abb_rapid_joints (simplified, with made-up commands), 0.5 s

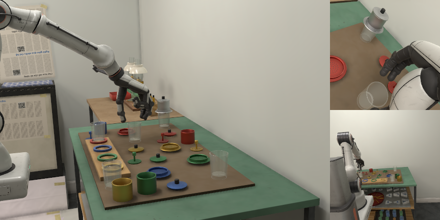R joints -15 5 114 -4 28 -12, 623 175 898, -1 0 -100, 95 30 -1, 74, tips 21 18 176, 34 114 178, 9 114 178, -14 57 94, -31 55 85. Torso joints 379. Base. Camera 307 -1441 1270, 26 94 -21, 96 -28 -3
MoveAbsJ [-15.0,4.7,114.1,-3.8,27.9,-11.9], v10, fine, tool0;
g_MoveTo 74.3;
Set_thumb [21.4,18.3,176.5];
Set_index [33.8,113.6,177.8];
Set_middle [8.7,114.2,177.9];
Set_ring [-14.0,57.2,93.6];
Set_little [-30.5,55.2,84.5];
Set_torso [379.2];
Set_base [0.0,0.0,0.0];

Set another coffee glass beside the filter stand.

MoveAbsJ [-14.9,7.0,116.2,-1.6,22.7,-11.5], v80, fine, tool0;
g_MoveTo 56.7;
Set_thumb [21.5,26.9,176.5];
Set_index [33.8,103.8,177.8];
Set_middle [8.6,104.3,177.9];
Set_ring [-14.2,57.1,93.8];
Set_little [-29.5,55.5,84.2];
Set_base [0.0,-0.1,0.0];
